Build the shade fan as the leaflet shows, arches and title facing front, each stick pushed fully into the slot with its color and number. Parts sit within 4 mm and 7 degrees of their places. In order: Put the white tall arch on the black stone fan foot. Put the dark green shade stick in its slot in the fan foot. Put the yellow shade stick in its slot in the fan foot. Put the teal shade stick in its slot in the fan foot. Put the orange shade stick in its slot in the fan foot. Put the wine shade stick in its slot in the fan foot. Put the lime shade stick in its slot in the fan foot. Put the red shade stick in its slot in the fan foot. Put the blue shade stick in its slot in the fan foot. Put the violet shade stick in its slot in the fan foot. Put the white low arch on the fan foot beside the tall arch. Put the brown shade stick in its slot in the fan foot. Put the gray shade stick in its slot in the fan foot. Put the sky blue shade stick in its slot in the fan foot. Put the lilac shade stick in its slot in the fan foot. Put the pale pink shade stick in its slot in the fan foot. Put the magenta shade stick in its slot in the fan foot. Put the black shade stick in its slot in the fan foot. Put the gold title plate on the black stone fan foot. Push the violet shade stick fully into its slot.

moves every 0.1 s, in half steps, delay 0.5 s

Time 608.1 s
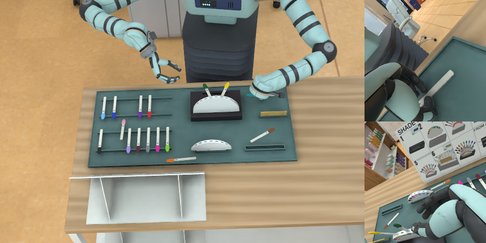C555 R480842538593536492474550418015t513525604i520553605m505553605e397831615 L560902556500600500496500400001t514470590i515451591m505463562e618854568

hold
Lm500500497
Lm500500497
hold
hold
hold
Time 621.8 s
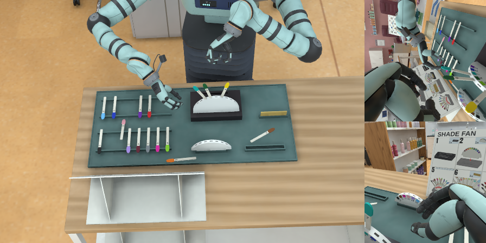C555 R480866525573569503502502400017t513524605i520555606m505553605e403841607 L519834539507580441599499511010t515477590i515444591m505464562e599835554

Rm501499495
Rm500500496
hold
R502498498500500502500t500507501i500498501
R506506487501500510500t500510499i500492501
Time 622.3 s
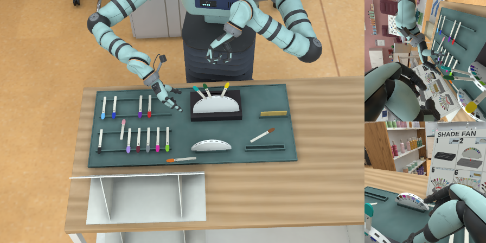C555 R480866525573569503502502400055t513493604i515586605m505536568e403841607 L519834539507580441599499511010t515477590i515444591m505464562e599835554

R508514469502498520500i500489497
R510520445500496530500t500506496i500491496
R515524427501496540500t500503495i500498497
R518526416502494549500t500502498i500500498
R519528410502494555500t500505500i500496500m500500498
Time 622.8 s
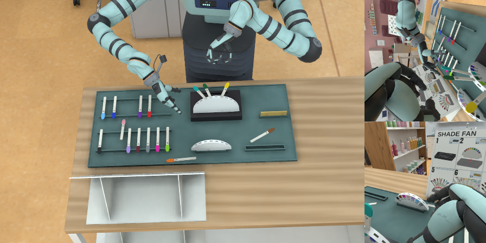C555 R480867523569572503502502400050t513497604i513584606m505536563e404841605 L519834540507580441599499511010t515477590i515444591m505464562e599835554

R518536412500494554500t500500499i500498497m500500499
R515544421500494552500t500503499i500499501
R512550447500496548500t500503499i500499501m500500498
R509552473500498538500t500498499i500501498m500500501
R503544488497498524500i500501497
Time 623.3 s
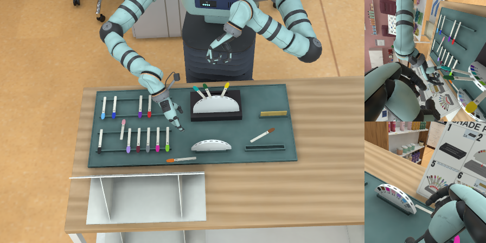C555 R483876503538592509506507400041t513503600i513576602m505536563e424836585 L519834539507580441599499511010t515477590i515444591m505464562e599835554

R500534498496498514500
R500518504
hold
hold
hold
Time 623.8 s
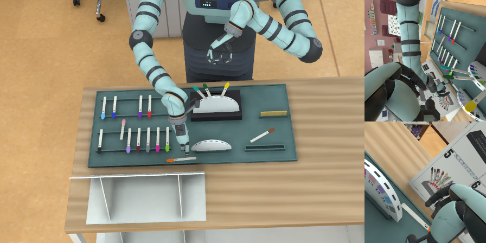C555 R485891490501599511508511401041t513503599i513576600m505536562e449836575 L519834539507580441599499511010t515477590i515444591m505464562e599835554

R500508504
R499518506
R499520506502500500500
R500518504
R500514504
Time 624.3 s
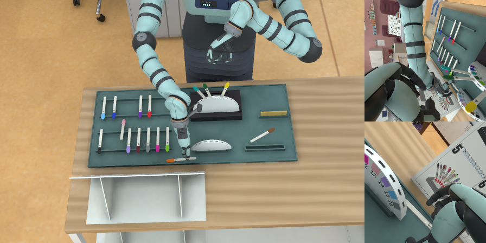C555 R485893490499599510508510401042t513502598i513577599m505536563e450837575 L519834539507580441599499511010t515477590i515444591m505464562e599835554

R499510506
R498504514
R497500524
R497498528
R497498530
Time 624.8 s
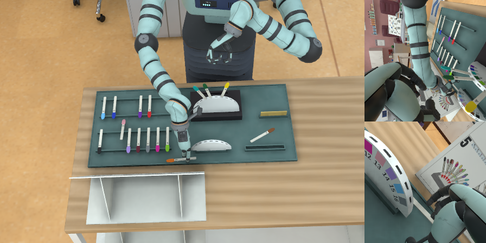C555 R485899490499599511508511401042t513502598i513577599m505536563e452840575 L519834539507580441599499511010t515477590i515444591m505464562e599835554

R497498530i500499501
R499496528i500498501
R500484516
R500472504
R500468498
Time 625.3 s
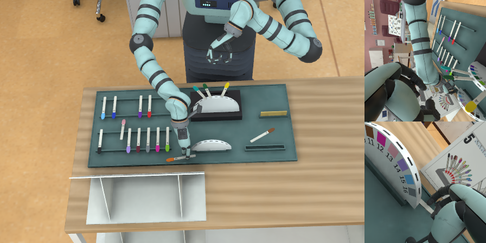C555 R484899495499599510508511401043t513502598i513578599m505536563e444841577 L519834539507580441599499511010t515477590i515444591m505464562e599835554

R500470498
R500480500
hold
hold
hold
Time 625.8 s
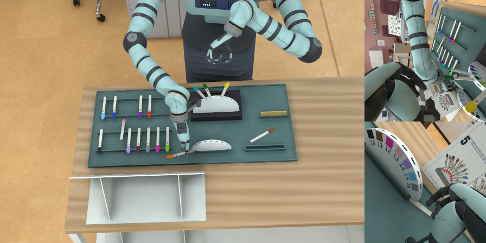C555 R484894498499599511508511401042t513502598i513576600m505536563e440839577 L519834539507580441599499511010t515477590i515444591m505464562e599835554

Lt500501501i499499502m500500501
Lt500506507i499492509m499499510
Lt500518514i501480514m499492527
Lt500526513i502472511m499468540
Lt499526507i506476504m500450533
Lt498517500i503487499m501461517
Lt498509498i504495499m501474502
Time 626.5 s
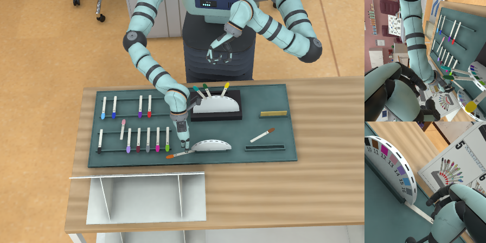C555 R484893497499599511508511401042t513502598i513576600m505536563e440838577 L519834539507580441599499511012t515478592i514442595m505464565e599835554

Lm501488499
hold
hold
hold
R495496495496496500500t500506494i500495493 L498492498506490503500t500490501i500506500m500506499
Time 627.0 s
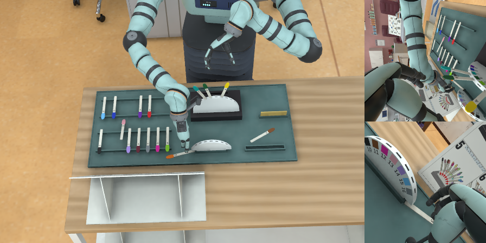C555 R484893497499599511508511401042t513502598i513576600m505536563e440838577 L519834539507580441599499511081t513508604i518412605m505418606e599835554

R489496487494492499500t500511492i500490491 L495484489511480505500t500485502i500511501m500511500
R486496484494490499500t500512493i501489493 L492478483515470508500t500485501i500512500m500512500
R486494482492488499500t500510496i501490497 L490476481519464510500t500488500i500511500m500513500
R488494482492490497500t501511499i501490500 L490474479523462511500t500490500i500511500m500512500e481464494
R488496484492490499500t500502499i500499499m500500499 L493472477523462511500t500489500i500512500m500512500e478464495
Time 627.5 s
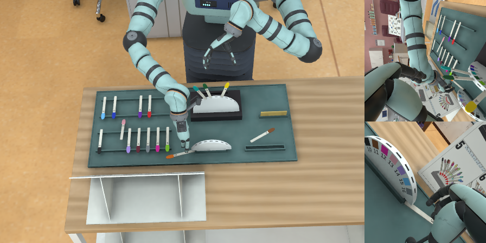C555 R483893496499600509510509401037t513505596i513572597m505536563e440838577 L519833539509582444599500516078t512505604i520416605m505413605e599834554

R489502487492488499500t500502499i500498499m500500498 L493472477523462513500t500487500i500511500m500512500e482464496
R493508491492490499500t500499500i500496500m500501500 L495472477521462512500t500489500i500512500m500512500e484464498
R496514496494494499500t501501500i501495500 L495472475521462511500t500490500i500511500m500512500
R498518500t501503500m500500501 L495472475523462513500t501498499i500503499m500502499
R502512504t501504500 L495474477523460513500t500499500i500502500m500502500
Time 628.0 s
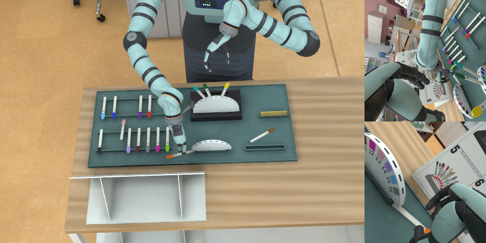C555 R480893490499600503521503402017t513518590i514560592m505536562e441839577 L516827533517593467587502549041t512487605i520434606m505432605e594822552

R502500504500500500500 L495474477521460511500t500500499i500501500m500501500
Rt500501500i500497500m500500499 L495474477521462511500t500495499i500504500m500504500
Ri500499500m501500500 L495474477521462512500t500498500i500502500m500502500
Ri500499500m500501500 L495474477521462512500t500499500i500501500
Rt500501500i500501500m500500501 L497476477521462512500t500496499i500502499m500502499
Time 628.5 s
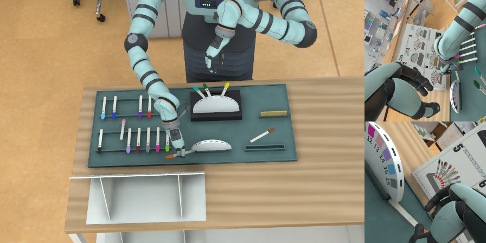C555 R479897489500600500525500403013t514520590i515556591m505537562e441842578 L515821527514599493565497576022t513478604i520444605m505442605e590810552

L497476477521462512500t500499500i500501500m500501500
L494476479523460511500t500496499i500502499m500502499e467484504
Re504496496 L493480487523460511500e469484504
L491486495521462511500t500502501i500499501m500500501
L493494505519464510500i500498501
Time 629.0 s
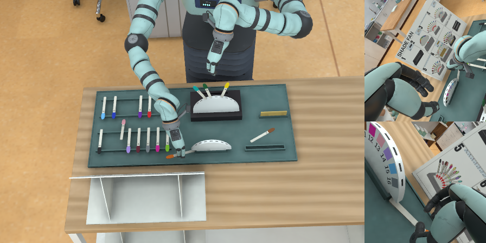C555 R479897489500600500525500403011t514522590i515555591m505537562e441842578 L513815520501598517534483593016t513475604i520447605m505445605e584801554

L496504516519464510500
L497500510515470510500
L498494500511480507500
L498494500508490503500
hold
